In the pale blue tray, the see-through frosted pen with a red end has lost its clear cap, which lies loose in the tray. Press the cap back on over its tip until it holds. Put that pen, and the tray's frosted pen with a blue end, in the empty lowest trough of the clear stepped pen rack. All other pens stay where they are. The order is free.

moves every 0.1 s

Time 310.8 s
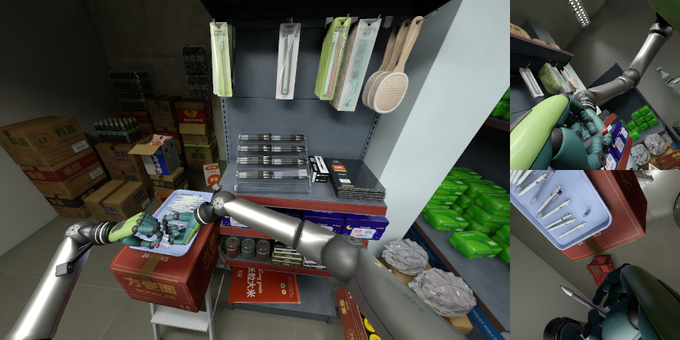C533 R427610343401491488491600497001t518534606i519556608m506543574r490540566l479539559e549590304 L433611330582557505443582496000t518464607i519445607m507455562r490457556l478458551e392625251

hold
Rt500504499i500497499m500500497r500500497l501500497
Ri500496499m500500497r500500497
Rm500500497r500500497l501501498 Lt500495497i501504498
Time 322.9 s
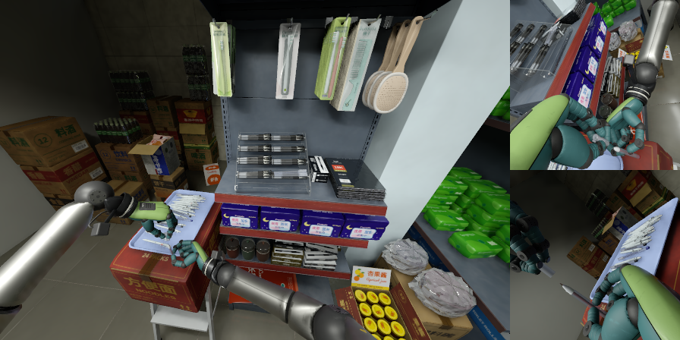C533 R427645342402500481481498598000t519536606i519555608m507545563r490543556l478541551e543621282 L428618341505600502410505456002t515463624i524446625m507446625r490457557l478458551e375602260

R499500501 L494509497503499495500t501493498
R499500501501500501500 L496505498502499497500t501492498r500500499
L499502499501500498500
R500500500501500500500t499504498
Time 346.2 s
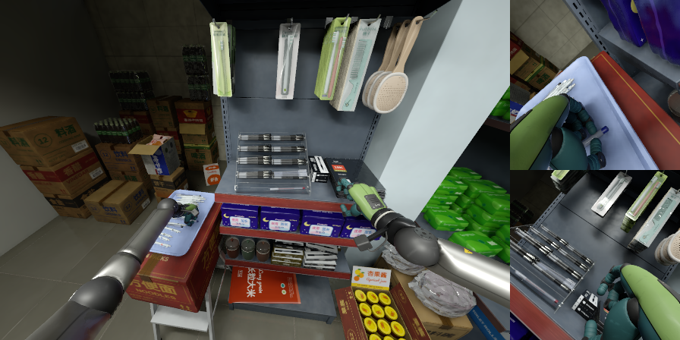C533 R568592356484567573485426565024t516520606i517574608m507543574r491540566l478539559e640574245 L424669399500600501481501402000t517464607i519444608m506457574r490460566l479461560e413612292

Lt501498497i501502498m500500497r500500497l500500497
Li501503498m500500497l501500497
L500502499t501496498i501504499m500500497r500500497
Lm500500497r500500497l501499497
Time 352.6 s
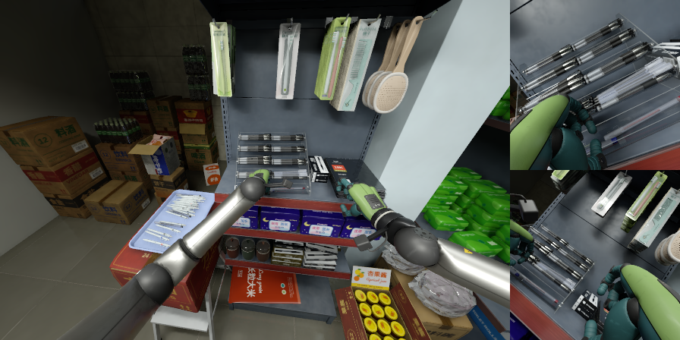C533 R568592356484567573485426565024t516520606i517574608m507543574r491540566l478539559e640574245 L514611393525588540500541409003t518466605i519441608m506455563r490457555l478458551e440611300

L500498499t500506501
L500498499t500506501i499495500m500501505r500502504l500502504
L500496499t500505501m500502507l500501503
L499492498t500499500m500502508r500502507l501502505
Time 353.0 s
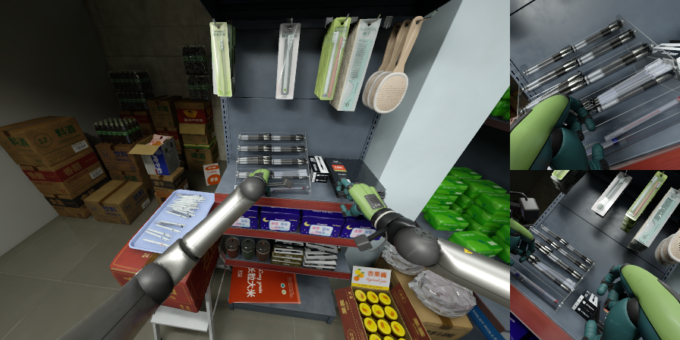C533 R568592356484567573485426565024t516520606i517574608m507543574r491540566l478539559e640574245 L514610392525588540500541409012t517473606i518437607m506456567r490459559l478460553e440611300

L498489496t500497500m500500506r500500504l501501503
L495483492r500500502
L492477489501501501500t499500500i500499500m500499502r500500502l500500502e488493504
L485478483504502502500t500501500m500500502e475494502
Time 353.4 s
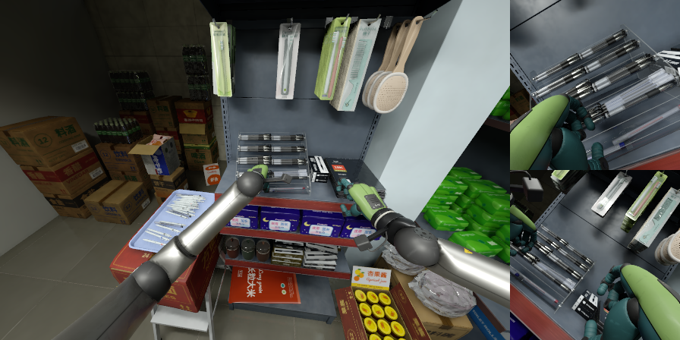C533 R568592356484567573485426565024t516520606i517574608m507543574r491540566l478539559e640574245 L512602389525588541500542409010t517471606i518435608m506456573r490459563l479461557e438609301

L477482477507502502500t500503500i500497500r500500502l500500502e466501494
L469488471510504503500t500503500r500500502l500500502
L464493467513505504500
L460494465514505504500t499504500i499497500l501500501
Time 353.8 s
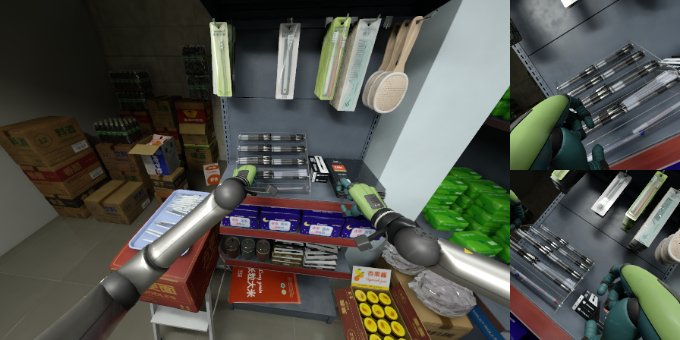C533 R568592356484567573485426565024t516520606i517574608m507543574r491540566l478539559e640574245 L499596377523582552493555417014t517474606i518433608m506457574r490459566l478461559e420612295

L460495465514505504500
L461495466515505505500t499504500i499495500e445502463
L464495468514505505500t500502500i500497500
L473496476510504503500t500503500i500497500
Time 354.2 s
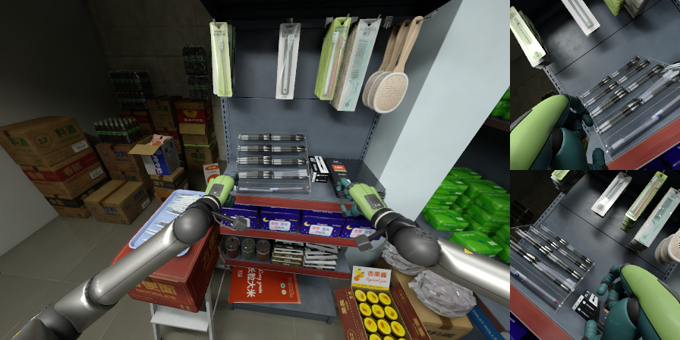C533 R568592356484567573485426565024t516520606i517574608m507543574r491540566l478539559e640574245 L482593363522571567483571432021t516478606i517428608m506457574r490459566l479461560e397614279

L483498485506503502500
L492499493
L497500498
L500500500501500500500
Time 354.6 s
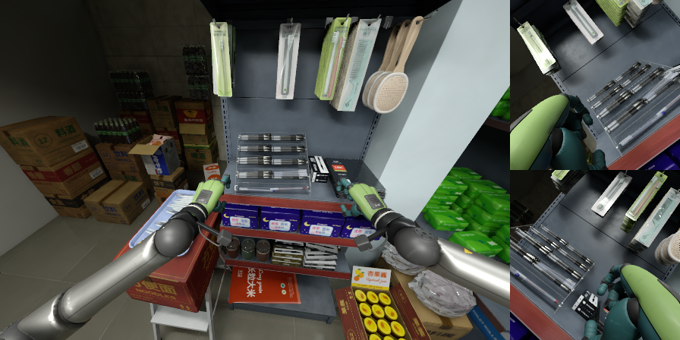C533 R568592356484567573485426565024t516520606i517574608m507543574r491540566l478539559e640574245 L478592359523567570480574436023t516480606i517426608m506457574r490459566l479461560e391612274

hold
L500500500500500500500
hold
hold
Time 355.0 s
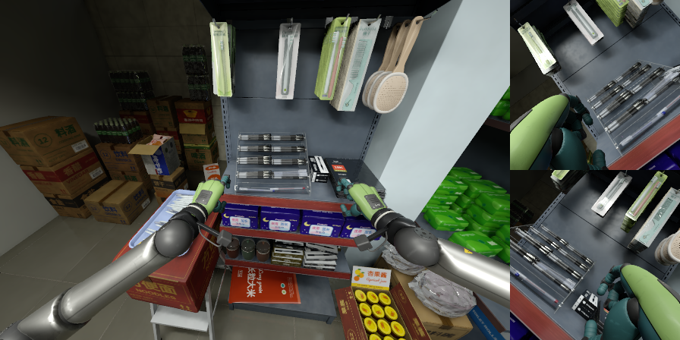C533 R568592356484567573485426565024t516520606i517574608m507543574r491540566l478539559e640574245 L478592359523567571480574436023t516480606i517426608m506457574r490459566l479461560e391613273

hold
hold
hold
hold
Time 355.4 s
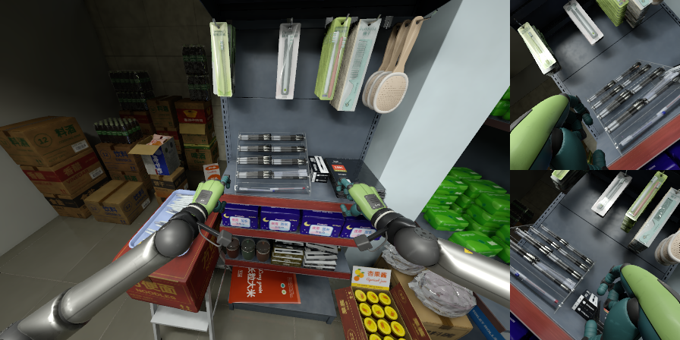C533 R568592356484567573485426565024t516520606i517574608m507543574r491540566l478539559e640574245 L478592359523567571480574436023t516480606i517426608m506457574r490459566l479461560e391613273

done
